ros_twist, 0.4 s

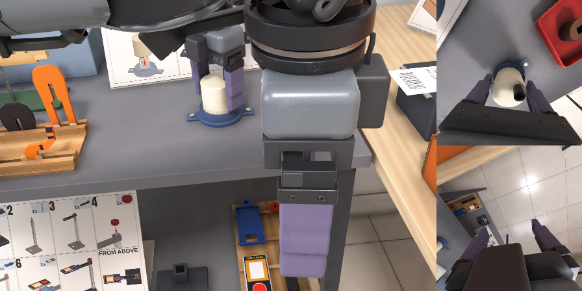R 518 -128 179, 0 0 -100, 0 -100 0, 94. L 400 266 45, 0 0 -100, 75 -66 0, 72. Base. Camera 503 -359 409, -14 79 -60, 99 12 -8

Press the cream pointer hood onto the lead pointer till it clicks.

right_twist: {linear: {x: 0.000, y: 0.000, z: 0.000}, angular: {x: 0.00, y: 0.00, z: 0.00}}
right_gripper: {position: 0.094}
left_twist: {linear: {x: 0.000, y: 0.002, z: 0.015}, angular: {x: 0.00, y: 0.00, z: 0.00}}
left_gripper: {position: 0.094}
cmd_vel: {linear: {x: 0.000, y: 0.000}, angular: {z: 0.000}}
